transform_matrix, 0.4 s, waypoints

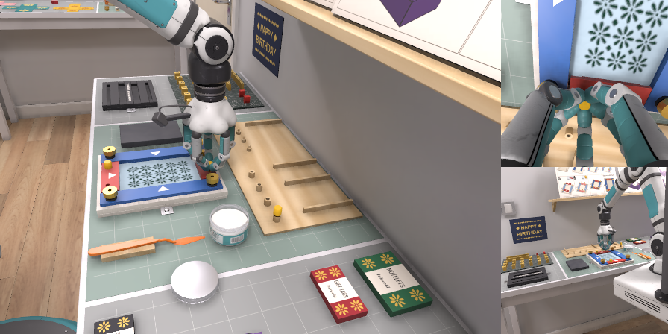R 557 -100 43, 0 1 -100, 88 47 0, 9, tips 0 -12 145, 11 -4 145, 7 11 146, -8 11 146, -12 -4 146. Base. Camera 230 -668 462, 51 66 -55, 81 -58 6
matrix: -0.470 0.883 0.001 0.557 0.883 0.470 0.009 -0.100 0.007 0.005 -1.000 0.043; gripper: 0.009; thumb: 0.000 -0.012 0.145; index: 0.011 -0.004 0.145; middle: 0.007 0.011 0.146; ring: -0.008 0.011 0.146; little: -0.012 -0.004 0.146
base: 0.000 0.000 0.000

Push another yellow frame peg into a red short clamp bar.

matrix: -0.470 0.883 0.001 0.558 0.883 0.470 0.008 -0.101 0.007 0.005 -1.000 0.042; gripper: 0.031; thumb: 0.000 0.017 0.122; index: -0.026 0.009 0.110; middle: -0.017 -0.023 0.107; ring: 0.014 -0.023 0.108; little: 0.026 0.010 0.108
